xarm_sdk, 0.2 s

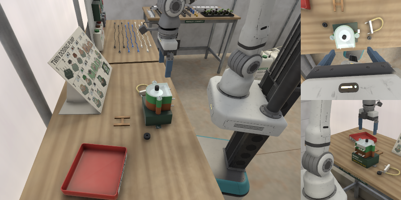R 420 188 237, 0 -1 -100, 32 -95 1, 104. Base. Camera 388 801 575, 10 -76 -64, -99 -16 3
arm.set_servo_cartesian([420.4, 188.1, 237.4, 179.3, 0.0, 18.4])
arm.set_gripper_position(800)
base.move(0.0, 0.0, 0.0)

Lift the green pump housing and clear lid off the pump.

arm.set_servo_cartesian([416.5, 208.3, 204.2, 179.6, 0.0, 18.5])
base.move(0.1, 0.0, 0.0)
